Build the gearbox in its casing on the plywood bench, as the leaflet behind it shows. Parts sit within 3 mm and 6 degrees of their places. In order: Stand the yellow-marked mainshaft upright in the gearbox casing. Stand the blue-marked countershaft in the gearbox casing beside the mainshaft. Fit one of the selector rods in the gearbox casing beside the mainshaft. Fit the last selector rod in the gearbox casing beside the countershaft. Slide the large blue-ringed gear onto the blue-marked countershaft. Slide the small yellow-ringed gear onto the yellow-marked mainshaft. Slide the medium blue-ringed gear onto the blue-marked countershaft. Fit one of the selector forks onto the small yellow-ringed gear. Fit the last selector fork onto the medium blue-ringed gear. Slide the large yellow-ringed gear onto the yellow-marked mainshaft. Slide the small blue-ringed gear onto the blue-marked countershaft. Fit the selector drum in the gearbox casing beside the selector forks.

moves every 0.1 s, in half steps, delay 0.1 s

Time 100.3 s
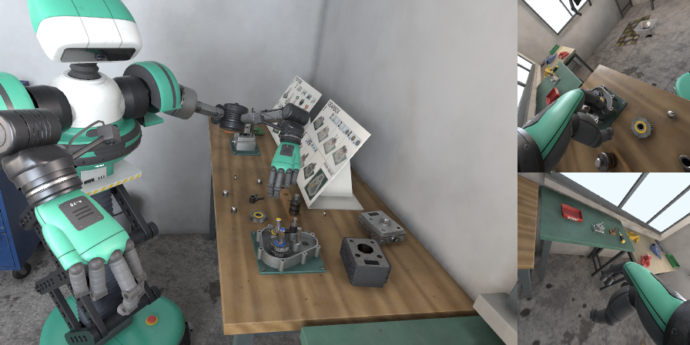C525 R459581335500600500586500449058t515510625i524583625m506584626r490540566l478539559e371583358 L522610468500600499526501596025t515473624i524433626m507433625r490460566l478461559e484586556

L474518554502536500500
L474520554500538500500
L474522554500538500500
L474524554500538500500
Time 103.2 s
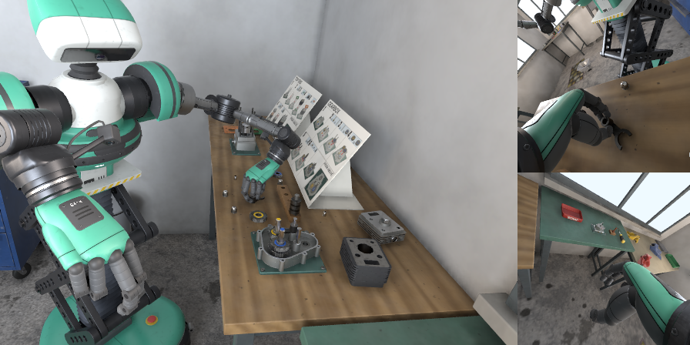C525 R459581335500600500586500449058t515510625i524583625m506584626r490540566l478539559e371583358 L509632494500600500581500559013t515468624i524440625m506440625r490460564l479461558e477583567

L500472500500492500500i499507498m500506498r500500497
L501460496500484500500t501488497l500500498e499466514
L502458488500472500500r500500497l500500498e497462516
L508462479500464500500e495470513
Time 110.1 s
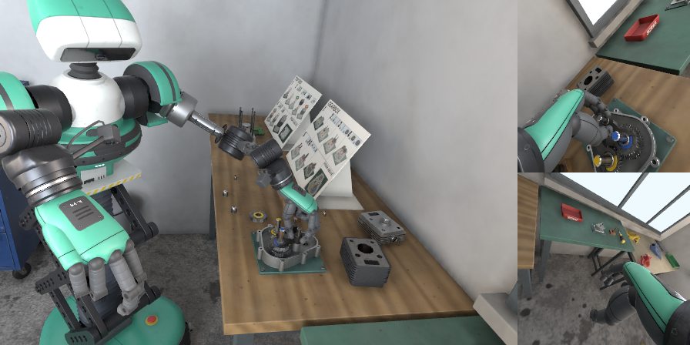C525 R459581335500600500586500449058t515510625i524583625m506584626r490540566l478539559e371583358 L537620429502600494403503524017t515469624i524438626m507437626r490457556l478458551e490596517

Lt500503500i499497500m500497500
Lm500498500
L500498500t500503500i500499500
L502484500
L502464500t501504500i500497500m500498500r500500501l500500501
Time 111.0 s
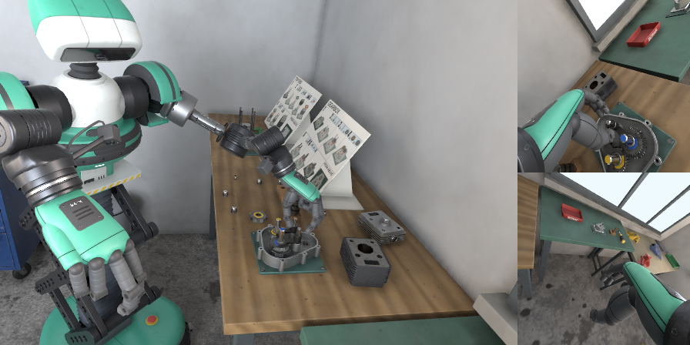C525 R459581335500600500586500449058t515510625i524583625m506584626r490540566l478539559e371583358 L537609430502600493403503525042t515482624i524425626m507425626r490459559l478459554e492593518

L460488575502516500500r500500504l501502504
L453500586504518501500r500500502e489496600
L453518588504518501500r500500502l501501503e479492608
L454534584504518503500r500500502e471488610
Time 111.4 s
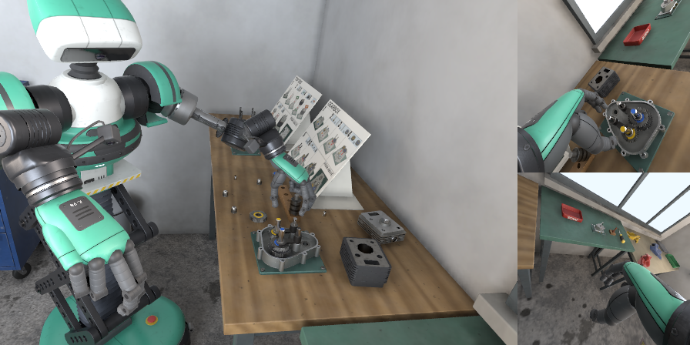C525 R459581335500600500586500449058t515510625i524583625m506584626r490540566l478539559e371583358 L527608448501600496408503538057t515489624i523417626m507417626r490460565l479461559e490592538

L455546580504518503500
L457552577504518501500
L461552571504518501500
L464548564504516501500
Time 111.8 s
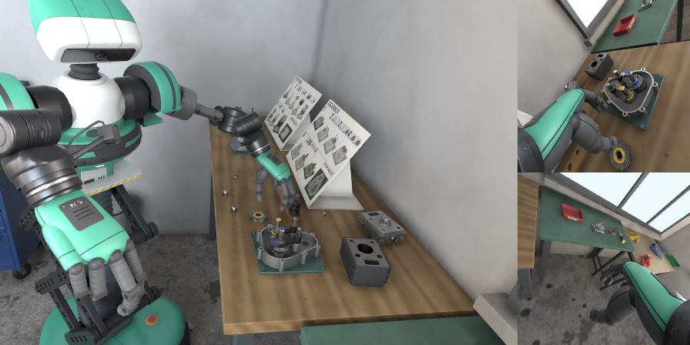C525 R459581335500600500586500449058t515510625i524583625m506584626r490540566l478539559e371583358 L519617462501600498413502549057t515490624i523417626m507417626r490459566l479461560e481585560

L474540548504512501500
L484530529502508500500
L491518512
hold
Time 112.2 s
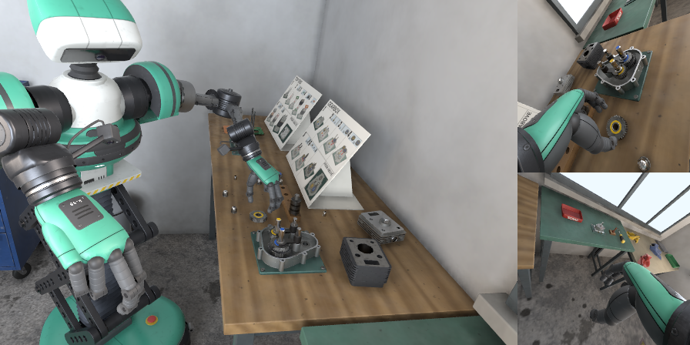C525 R459581335500600500586500449058t515510625i524583625m506584626r490540566l478539559e371583358 L514625471501600500417501556057t515490624i523417626m507417626r490459566l479461560e477576569

hold
hold
L498514500500500502500
L496530499
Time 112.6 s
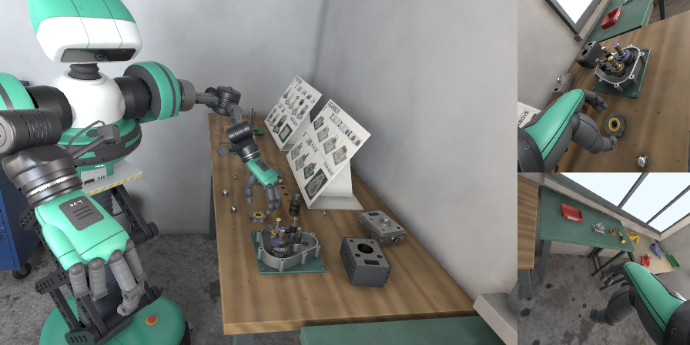C525 R459581335500600500586500449058t515510625i524583625m506584626r490540566l478539559e371583358 L514625471500600500417500556057t515490624i523417626m507417626r490459566l479461560e477576569

L498538500
L500534500
L500522500
hold
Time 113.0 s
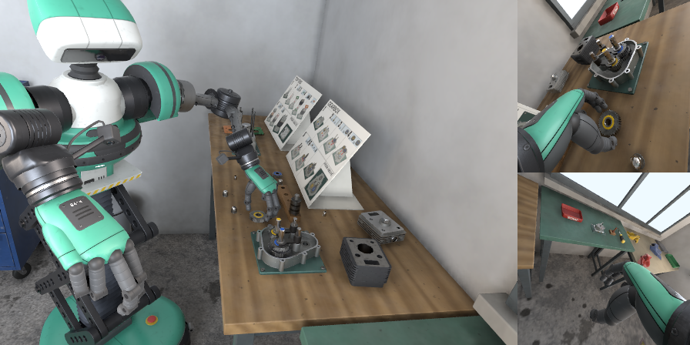C525 R459581335500600500586500449058t515510625i524583625m506584626r490540566l478539559e371583358 L513633471499600500417500556057t515490624i523417626m507417626r490459566l479461560e476579569

hold
hold
Lt500495500i500504500m500505500
hold
Lt500495500i500504500m500506500
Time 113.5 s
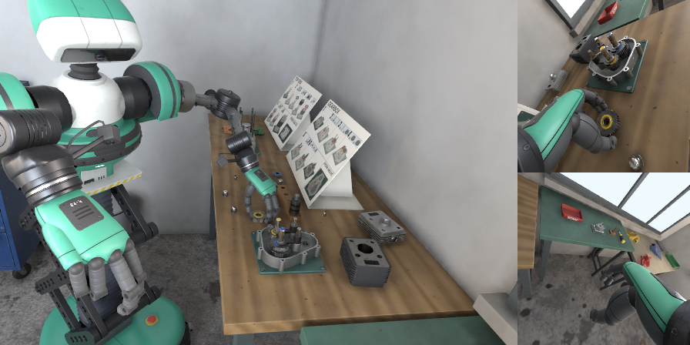C525 R459581335500600500586500449058t515510625i524583625m506584626r490540566l478539559e371583358 L513633471499600500417500556051t515486624i523420626m507421626r490459566l479461560e476579569

Lt500496500i500505500m500506500
Lt500496500i500505500m500501500
Lt500501500i500506499
Lt500493499i500503499m499504498r500500499l500500499
Lt501485498i499506499m499509498r500500497l500500497
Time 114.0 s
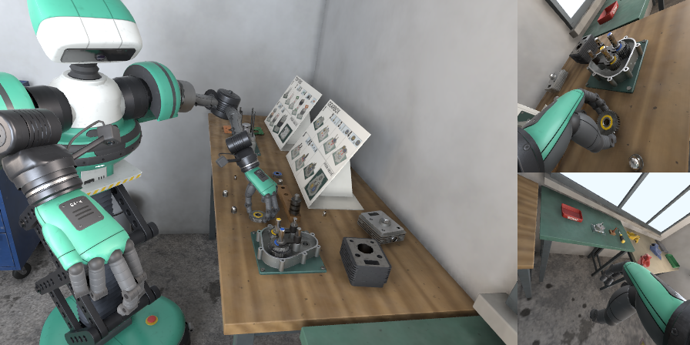C525 R459581335500600500586500449058t515510625i524583625m506584626r490540566l478539559e371583358 L513633471499600500417500556046t515485624i524424625m506424625r490459565l479461559e476579569

Lt502477496i499508498m500511497l501500497
Lt502479496i499509498r500500497
L500490500t501479496i499511498m500511497r500500497l501499497
L500472500
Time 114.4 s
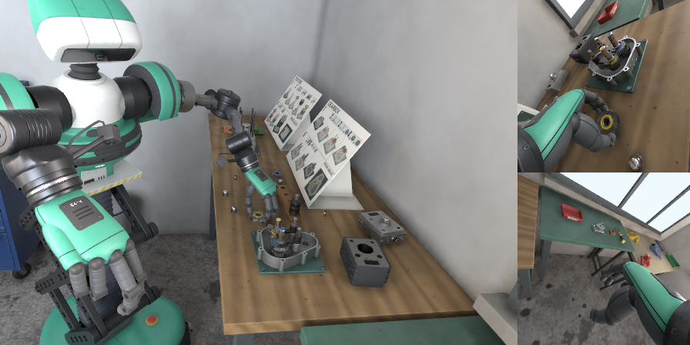C525 R459581335500600500586500449058t515510625i524583625m506584626r490540566l478539559e371583358 L513632471499600500417500556044t515484624i524424625m506425625r490459561l479460555e476579569

L502454488500502500500r500500497l500500498
L508440471r500500497l500500498
L516434452502502500500
L521434437r499499498l500499498
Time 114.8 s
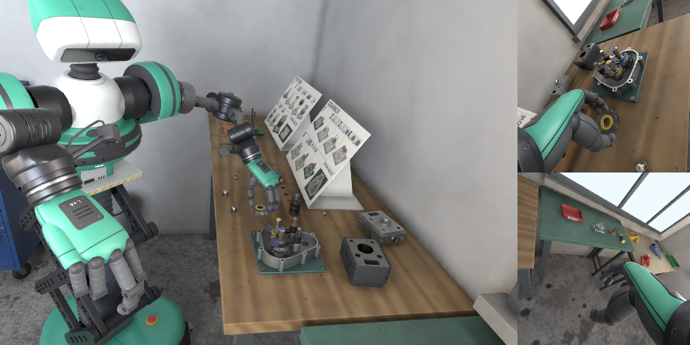C525 R459581335500600500586500449058t515510625i524583625m506584626r490540566l478539559e371583358 L515621466499600500417499556044t515484624i524425625m506425625r491460559l479460553e480584563

L525436428500502500500
L526436424500504498500
L524448423i499510499r500499498l500499499
L525470421
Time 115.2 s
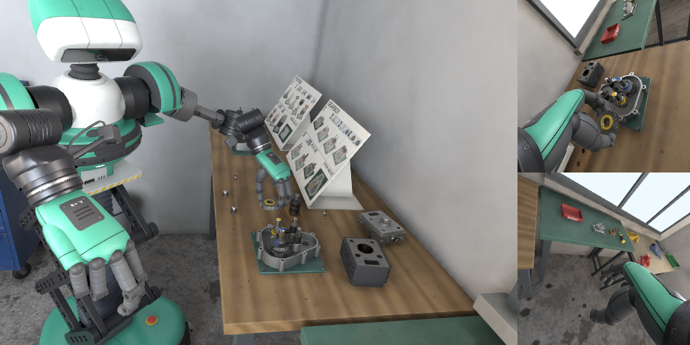C525 R459581335500600500586500449058t515510625i524583625m506584626r490540566l478539559e371583358 L521609450500600501418499558044t515484624i524424625m506425625r490459557l479459552e488592542

L523490431e519504428
L517500448498502500500
L510504469
hold
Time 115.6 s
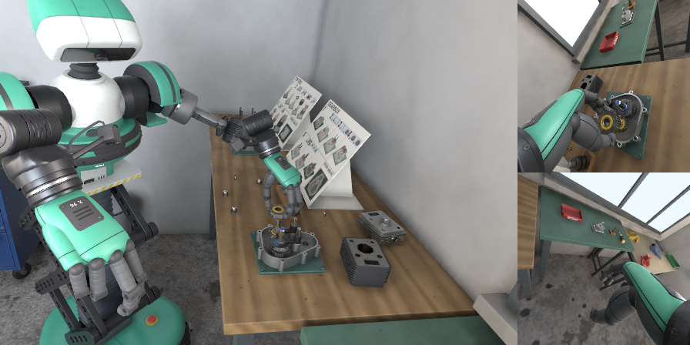C525 R459581335500600500586500449058t515510625i524583625m506584626r490540566l478539559e371583358 L524608438499600501419499559044t515484624i524425626m506425625r490458556l478459551e491593530

hold
hold
L500498500
hold
L502504500498500500500
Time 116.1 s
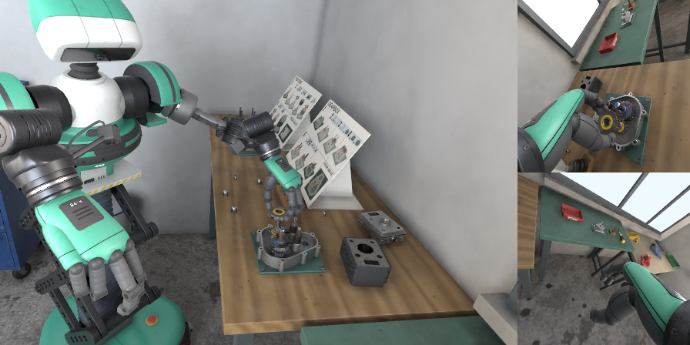C525 R459581335500600500586500449058t515510625i524583625m506584626r490540566l478539559e371583358 L525608438500600500419500559044t515484624i524425626m506425625r490458556l478459551e491593530

L504510501496500501500
L504514503
L502516500
L500520500
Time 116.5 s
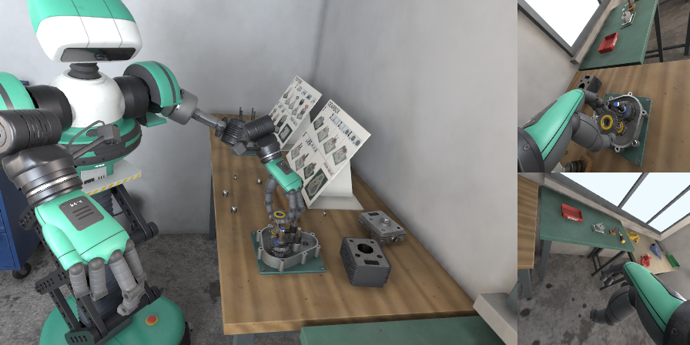C525 R459581335500600500586500449058t515510625i524583625m506584626r490540566l478539559e371583358 L525611438499600498419500559044t515484624i524425626m506425625r490458556l478459551e490594531

L498526500
L500530500
L500528500
L500522502
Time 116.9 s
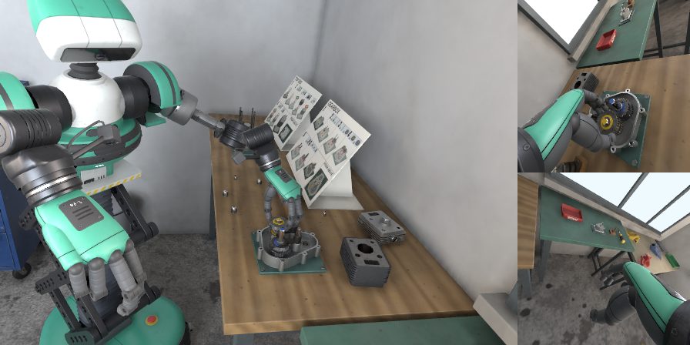C525 R459581335500600500586500449058t515510625i524583625m506584626r490540566l478539559e371583358 L525618438499600498419500559044t515484624i524425626m506425625r490458556l478459551e489596533

L500514502
L500506500
hold
hold
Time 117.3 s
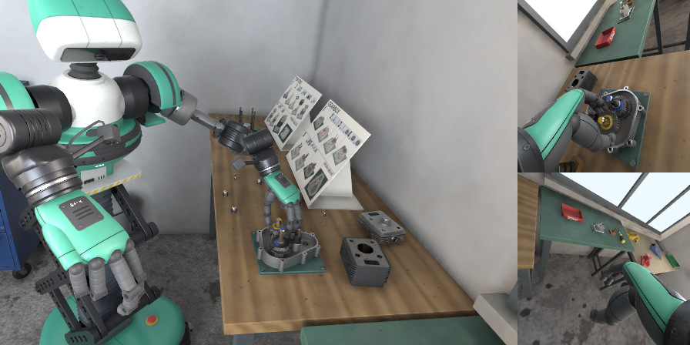C525 R459581335500600500586500449058t515510625i524583625m506584626r490540566l478539559e371583358 L525620438499600498419500559044t515484624i524425626m506425625r490458556l478459551e489597533

hold
L498500500
Lt500484497i499508498m500508498r500499500
Lt500495500i500503500m500503500
Lt500501500i500499500m500499500r500501500
Lt500501500i500498500m500499500r500501500
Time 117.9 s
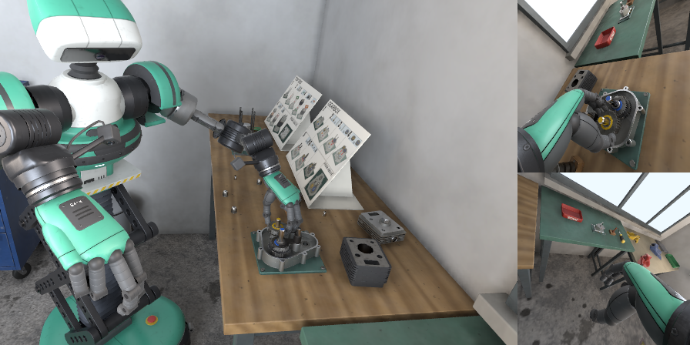C525 R459581335500600500586500449058t515510625i524583625m506584626r490540566l478539559e371583358 L525620438499600498419500559046t515485624i524424626m506424626r490457556l478459551e489597533

Lt500501500i500498500m500498500
Lt500502500i500498500m500498500
Lt500503500i500497500m500497500
Lt500502500i500497500r500500501l500500501
L498496500t500499500r500500503l500500503
L500478502t500499500r500501503l500501503
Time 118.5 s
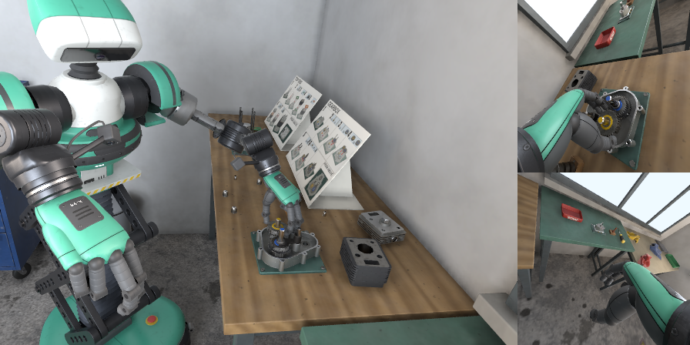C525 R459581335500600500586500449058t515510625i524583625m506584626r490540566l478539559e371583358 L525619438499600498419500559053t515488624i524419626m506420625r490459558l478459552e489597533

L502458502t500496500i500503500m500503500r500501509l501502507
L504444509t500495500i500505500m500505500r500501507
L508438520t500495500i500505500
L522448552500498500500i499502500m500502500
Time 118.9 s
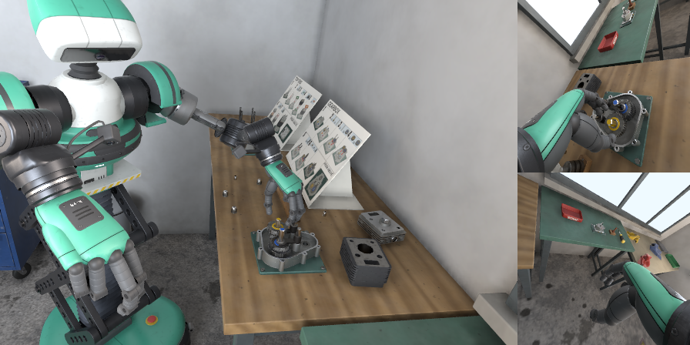C525 R459581335500600500586500449058t515510625i524583625m506584626r490540566l478539559e371583358 L526608441500600498419501559044t515483625i524424626m506425625r490460566l479461559e490594533

L534466583t500491499i499505499m500504499r500500499l500500499
L540476600500498502500t500499500i500502500m500501500r500500501l500500501e486466585
L541476605500498500500i501500500r500500501l500500501
L542474603500496500500i500498500m500498500
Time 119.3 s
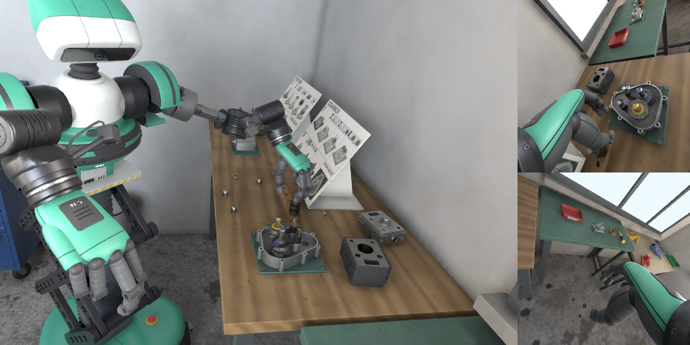C525 R459581335500600500586500449058t515510625i524583625m506584626r490540566l478539559e371583358 L534603459499600498418501557039t515480624i524426625m506426625r490460566l479461560e488587549

L540476602i500499500m500499500
L540476602502498500500
L540478602502498500500
L542478603500496500500
